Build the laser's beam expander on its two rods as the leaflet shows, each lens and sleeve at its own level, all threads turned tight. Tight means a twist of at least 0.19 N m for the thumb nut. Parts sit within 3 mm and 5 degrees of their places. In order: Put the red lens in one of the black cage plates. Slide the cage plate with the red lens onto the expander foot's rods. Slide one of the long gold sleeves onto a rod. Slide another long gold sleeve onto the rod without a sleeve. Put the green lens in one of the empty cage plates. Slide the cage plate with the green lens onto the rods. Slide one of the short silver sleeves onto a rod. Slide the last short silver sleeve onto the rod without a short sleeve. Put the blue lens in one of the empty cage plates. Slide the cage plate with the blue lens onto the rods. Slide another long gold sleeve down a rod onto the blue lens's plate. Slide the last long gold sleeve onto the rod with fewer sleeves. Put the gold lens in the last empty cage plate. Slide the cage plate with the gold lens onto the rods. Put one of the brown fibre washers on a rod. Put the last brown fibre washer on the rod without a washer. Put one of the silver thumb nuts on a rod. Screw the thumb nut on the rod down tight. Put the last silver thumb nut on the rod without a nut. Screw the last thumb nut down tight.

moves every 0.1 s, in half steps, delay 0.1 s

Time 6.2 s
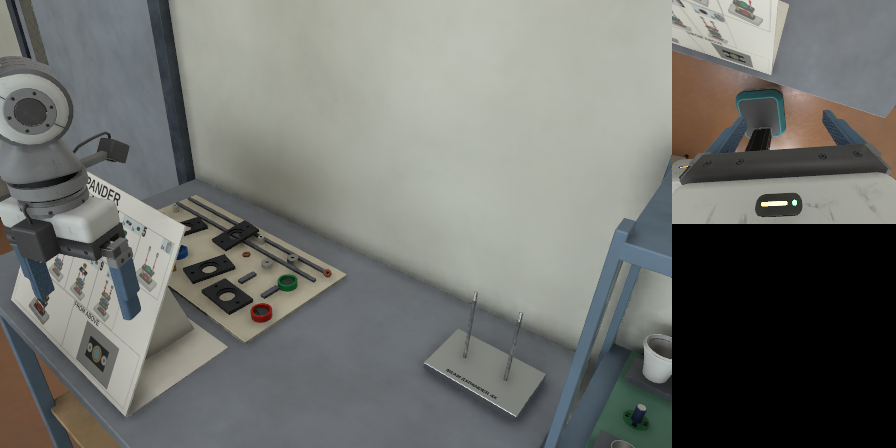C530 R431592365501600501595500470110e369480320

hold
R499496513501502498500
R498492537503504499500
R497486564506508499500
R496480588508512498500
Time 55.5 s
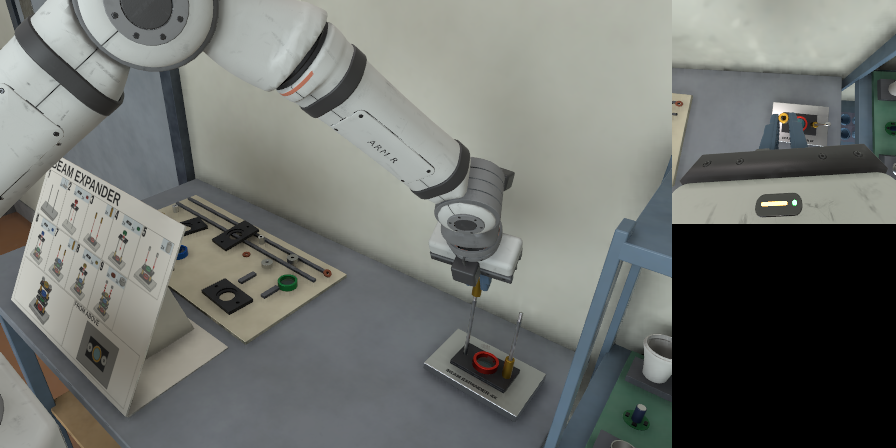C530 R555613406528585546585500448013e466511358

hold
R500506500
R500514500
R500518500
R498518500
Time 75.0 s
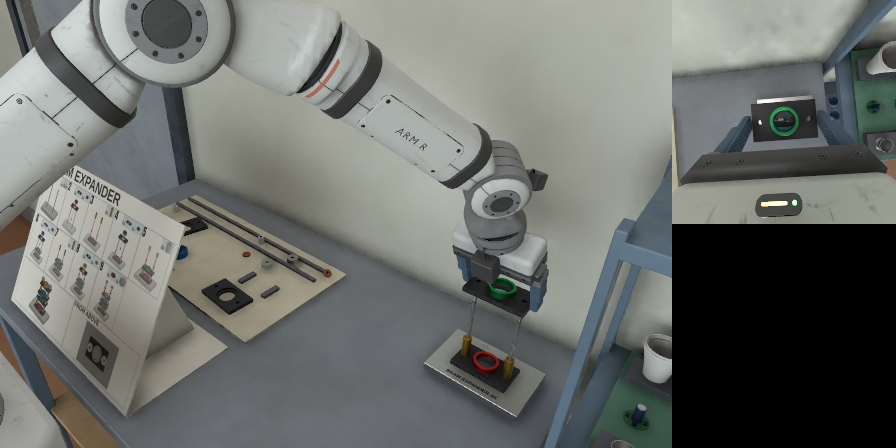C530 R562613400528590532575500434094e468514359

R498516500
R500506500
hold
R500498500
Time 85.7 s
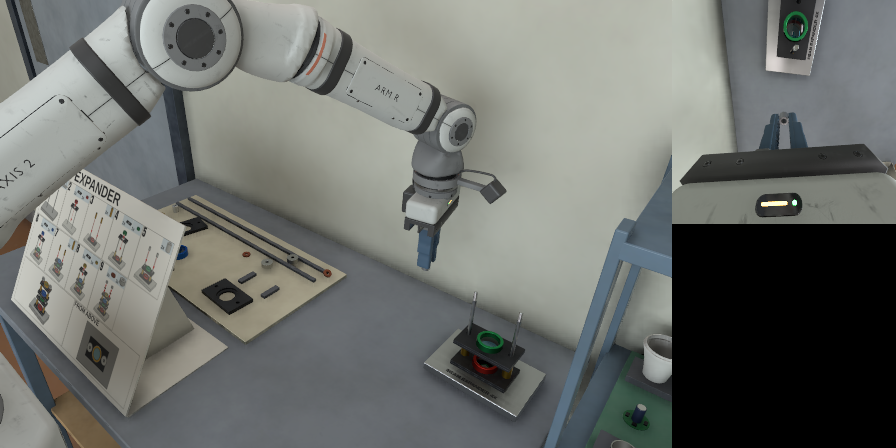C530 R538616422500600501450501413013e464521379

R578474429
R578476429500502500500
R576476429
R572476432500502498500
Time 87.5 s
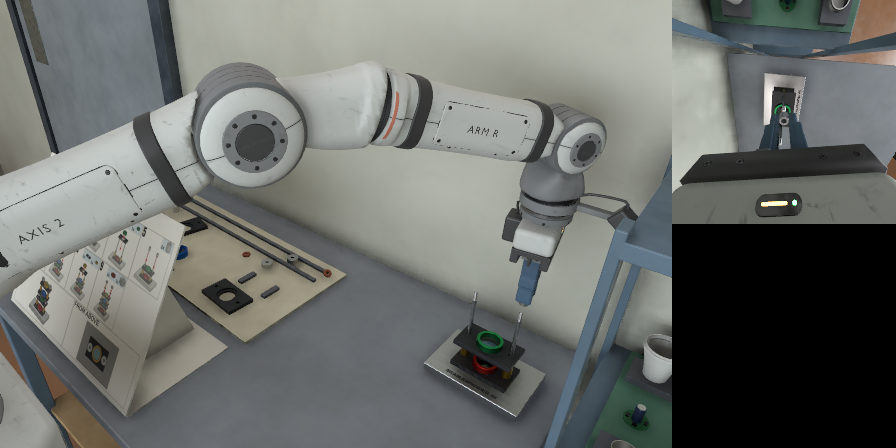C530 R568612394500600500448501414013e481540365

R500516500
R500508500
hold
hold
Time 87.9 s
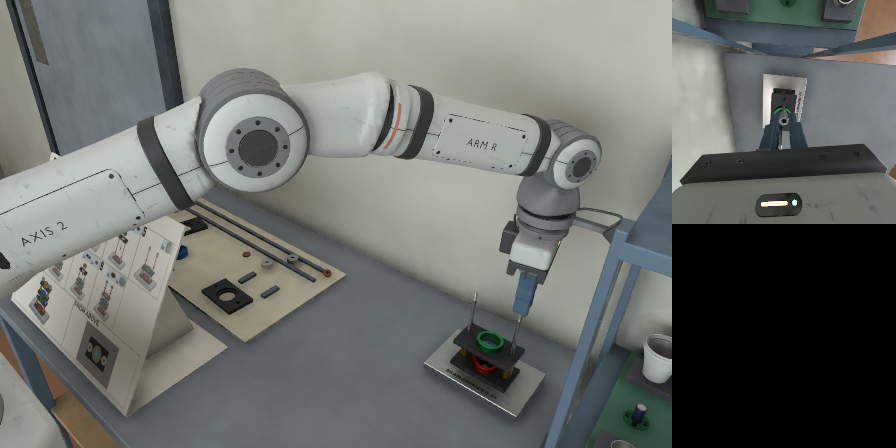C530 R568616394500600500448501414013e481541365

hold
hold
R500506500
R500514500
R500520500
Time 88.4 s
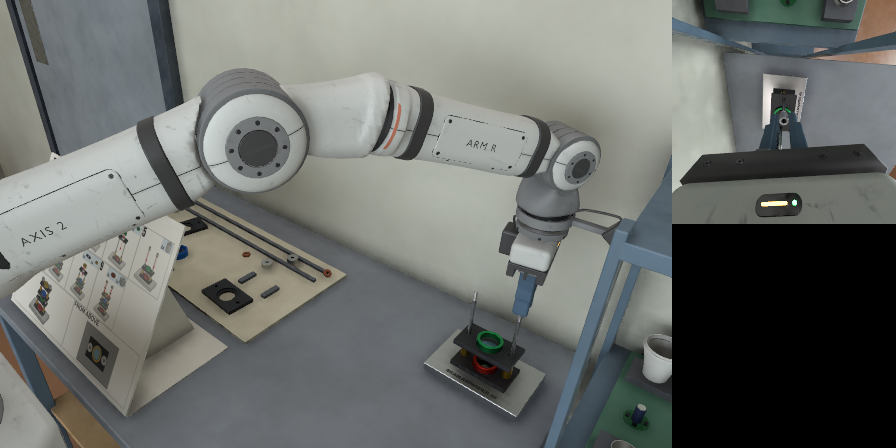C530 R568617394500600501448501414013e481541365

R500518500
hold
hold
R500504498
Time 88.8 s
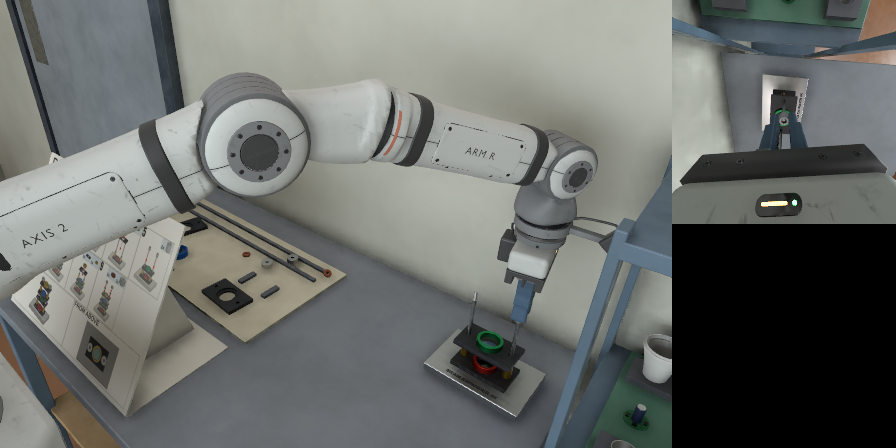C530 R568619394501600501448501414013e481542365

R502502498
hold
hold
R498498500
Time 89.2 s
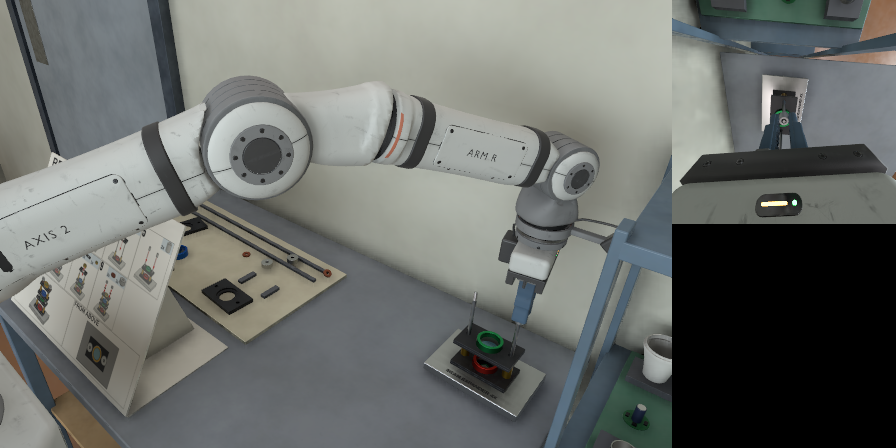C530 R568619394500600501448501414013e482542365

R493500503
hold
hold
R498500502
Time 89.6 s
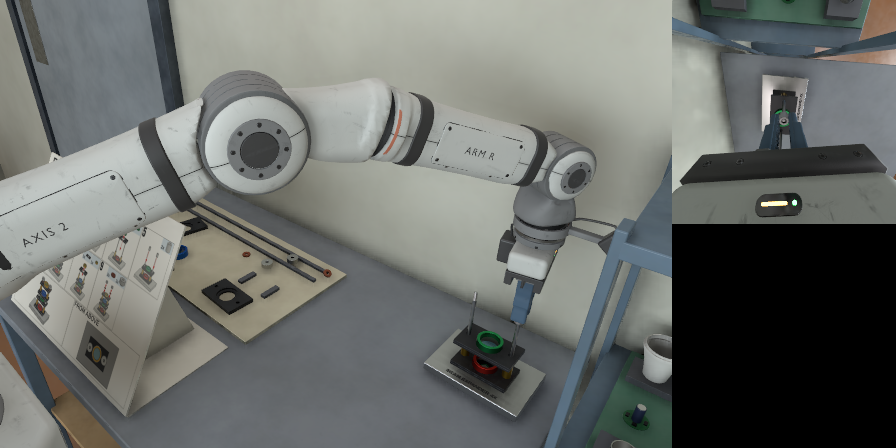C530 R568619394501600500448501414013e481541365

R498502500
hold
hold
hold
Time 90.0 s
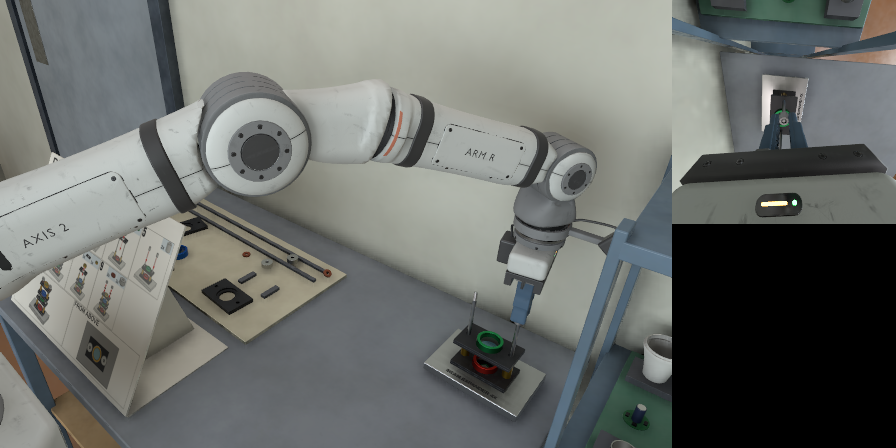C530 R568620394501600501448501414013e481542365

R498522500
R498546500
R500564500
R500564500
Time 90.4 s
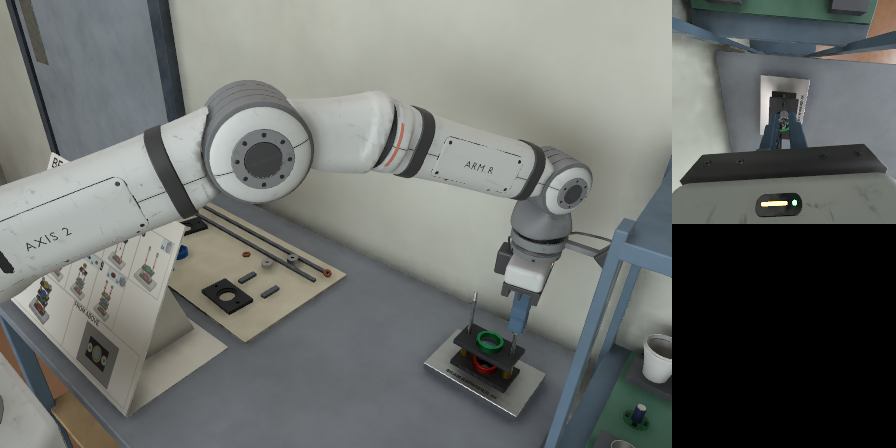C530 R568626394500600500448501414012e482544366

R500550500
R500532498
R500514498
hold
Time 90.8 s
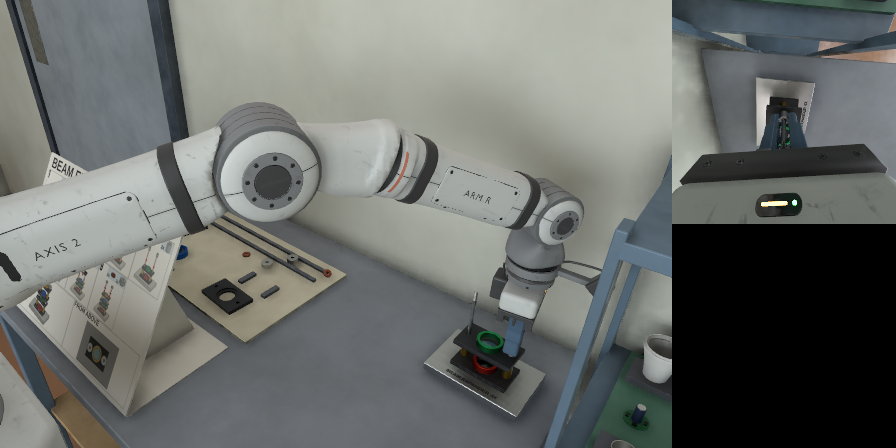C530 R568635394500600501448501414012e484549366

hold
R498500500500502500511
hold
hold
hold
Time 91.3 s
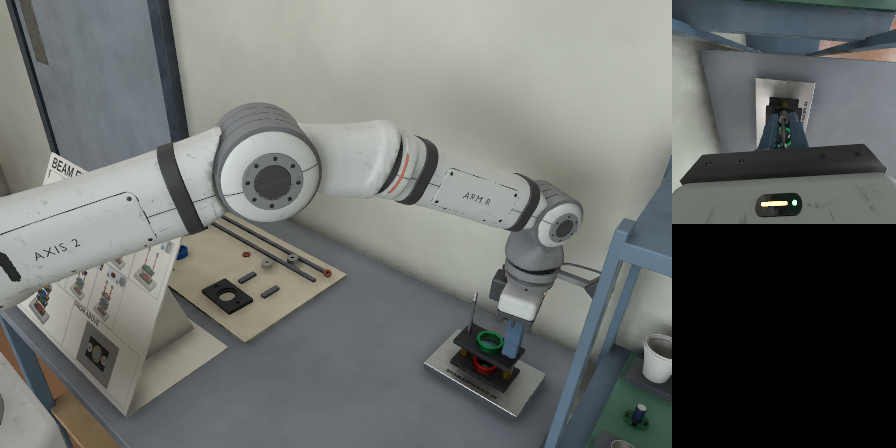C530 R568636394500600501448501415015e484549366

hold
hold
R518484489500498500500
R529470484
R496466510498492498500
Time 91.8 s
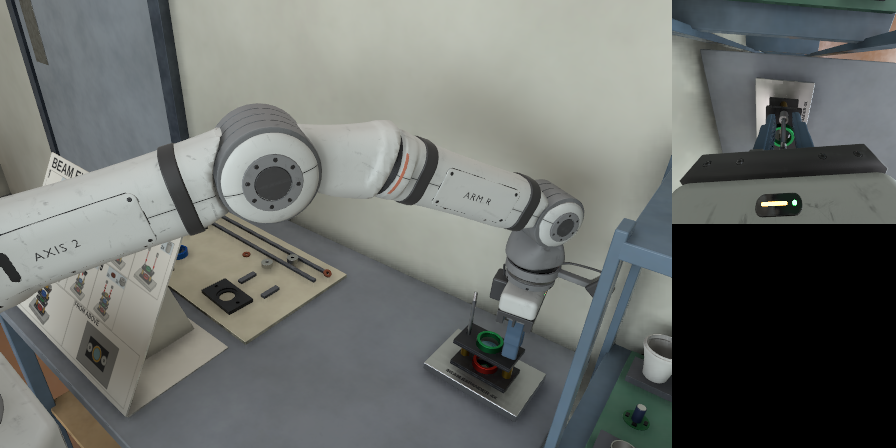C530 R568636394500600501448501415023e484550366

R450472545496484497500
R423474567497482495500
R418484568499482496500
R417488566499482496500
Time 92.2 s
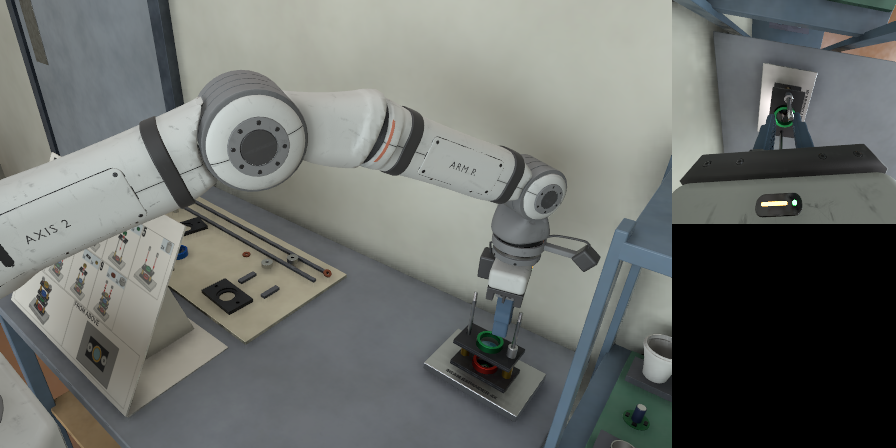C530 R564629399502600499455500411023e479539369

R414488569499482496500
R414488569499484496500
R416490568499484496500
R416488568499482496500
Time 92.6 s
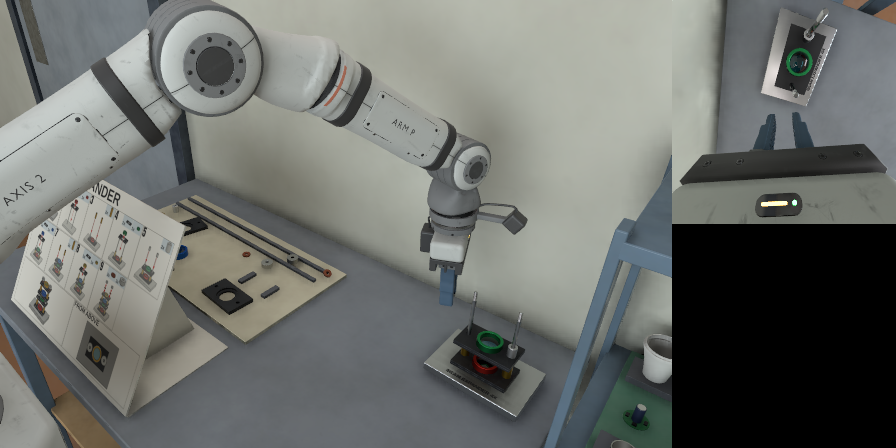C530 R546627413506600499467501406023e468525377

R414488569499482496500
R414488569498484498500
R416488570498484498500
R416490568499482496500
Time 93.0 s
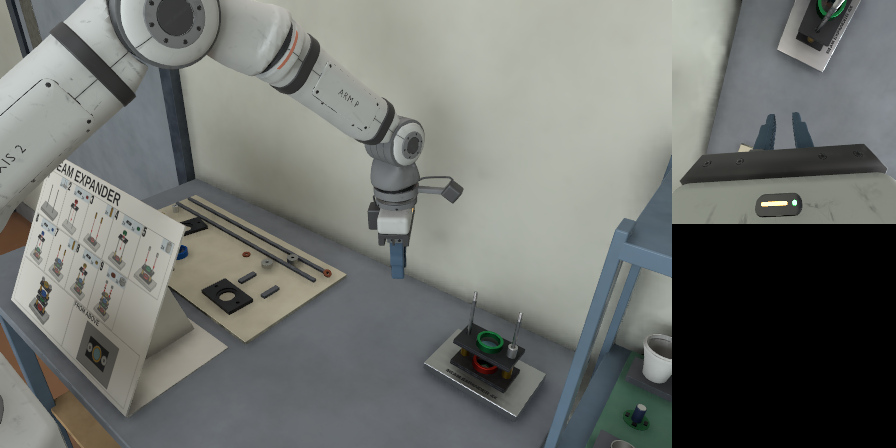C530 R528624428510600498479501402023e457516384

R416490568501482496500
R414490569501482496500
R416494570501482496500
R416496570501482496500
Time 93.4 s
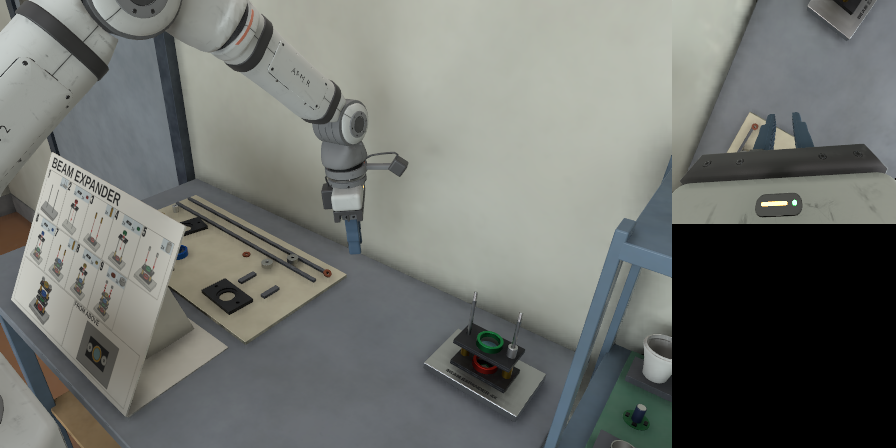C530 R508622445513599500493500400023e446511391

R416500568501484496500
R414502567499484496500
R414506569501482496500
R416508570501482496500
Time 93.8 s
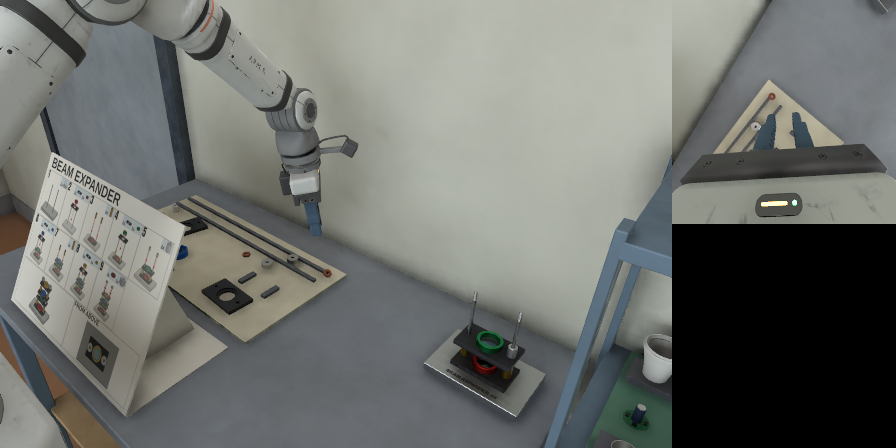C530 R489622459517599501506500400023e436509398

R416510568501482494500
R416514570501482494500
R414516569501482496500
R416518568503484496500
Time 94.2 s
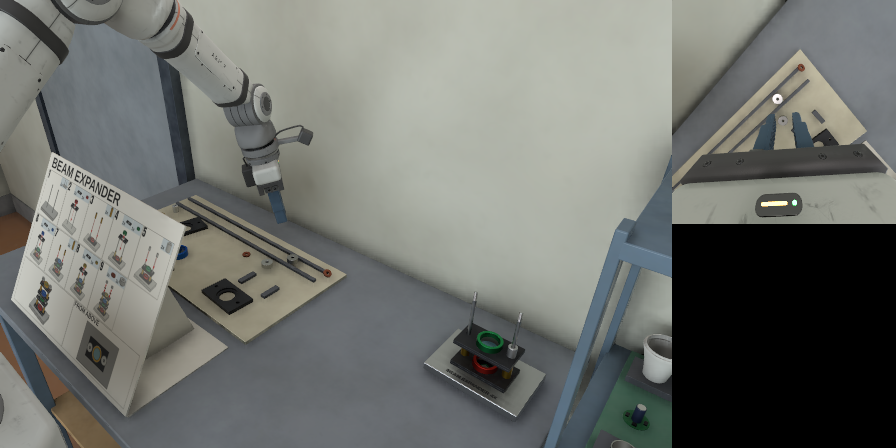C530 R471624474521598504519500402023e426511406

R416520568503484496500
R416522568503482496500
R418522570503482496500
R418522568503482496500
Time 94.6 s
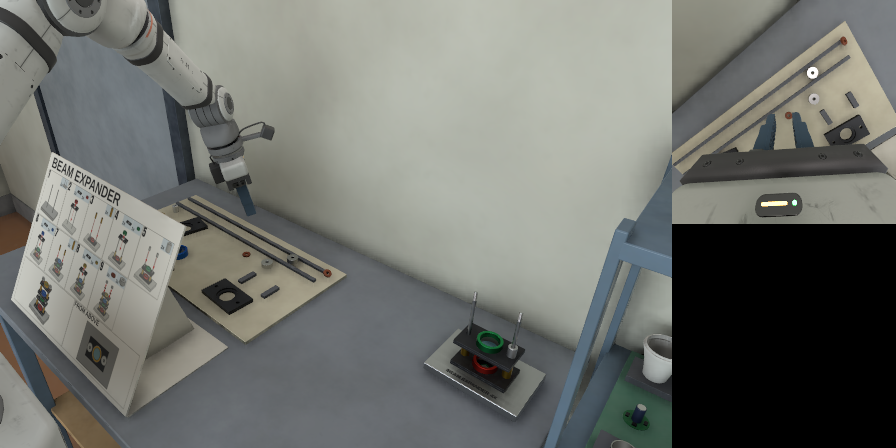C530 R453628489523597508532500405023e417516414

R416522568503482496500
R416522568503482494500
R416522568503482494500
R416524568503484496500
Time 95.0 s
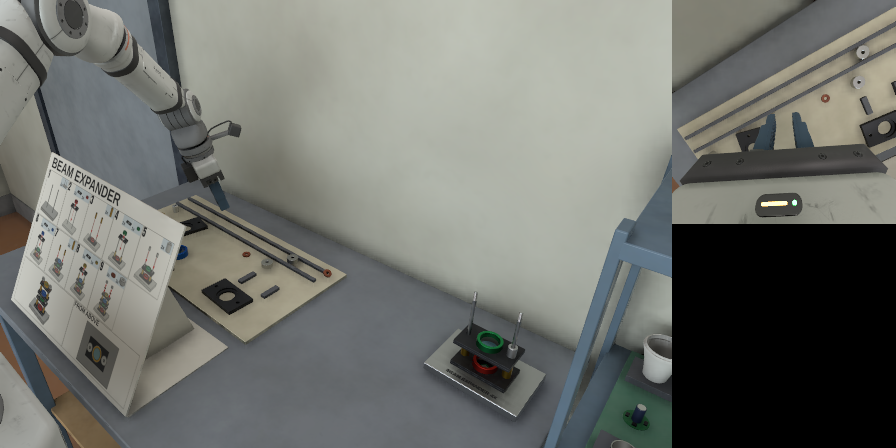C530 R435633504525596512544500410023e407524421

R418524568503484496500
R418522568503482496500
R416522570503482496500
R416522568505482497500
